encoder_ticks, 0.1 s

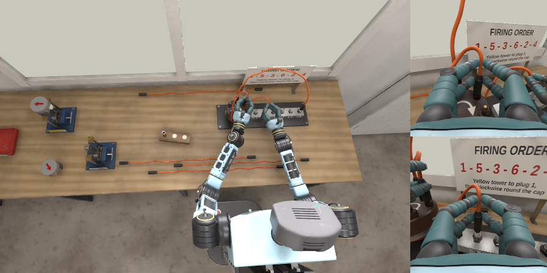R joints 7 1 -12 87 -9 -5 100, 647 -138 127, 98 18 -2, 18 -98 4, 3, tips 19 -8 130, 19 11 132, -19 12 131, -19 -14 130. L joints 23 -1 -32 77 -44 -14 146, 669 -10 173, 94 -33 -2, -33 -94 2, 3, tips 18 14 133, 19 -6 132, -19 -13 130, -19 13 131. Torso joints 770. Base. Camera 114 255 1306, 31 -4 -95, -6 -100 2
2132,2064,1917,3033,1943,1992,3184,3,19,-8,130,19,11,132,-19,12,131,-19,-14,130,2309,2038,1688,2924,1544,1886,3711,3,18,14,133,19,-6,132,-19,-13,130,-19,13,131,770,0,0,2048

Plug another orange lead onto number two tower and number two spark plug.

2140,2057,1921,2990,1942,2016,3181,0,18,28,104,19,-38,84,-19,-35,86,-19,32,89,2301,2011,1717,2884,1508,1918,3717,0,18,-27,103,19,42,80,-19,33,89,-19,-34,88,769,0,0,2048
